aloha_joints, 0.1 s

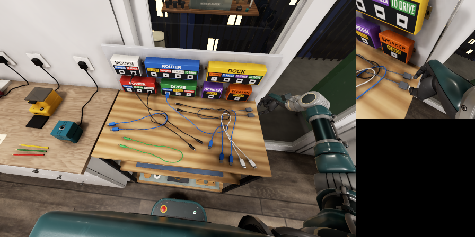R joints 30 45 -17 62 77 -59 -14, 607 -375 56, -5 38 -92, 100 8 -3, 14, tips 15 27 125, 15 67 125, 6 43 74, -10 40 66, -22 39 60. Torso joints 757. Base. Head 6 57. Camera 123 2 664, 54 6 -84, 10 -100 0
[0.524, 0.789, -0.291, 1.080, 1.346, -1.032, -0.251, 0.14, 0.015, 0.027, 0.125, 0.015, 0.067, 0.125, 0.006, 0.043, 0.074, -0.010, 0.040, 0.066, -0.022, 0.039, 0.060, 0.757, 0.000, 0.000, 0.000, 0.099, 1.000]

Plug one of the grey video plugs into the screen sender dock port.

[0.497, 0.787, -0.285, 1.113, 1.353, -1.022, -0.259, 0.14, 0.015, 0.027, 0.125, 0.015, 0.067, 0.126, 0.006, 0.043, 0.074, -0.010, 0.041, 0.066, -0.021, 0.039, 0.060, 0.757, 0.000, 0.000, 0.000, 0.098, 1.000]
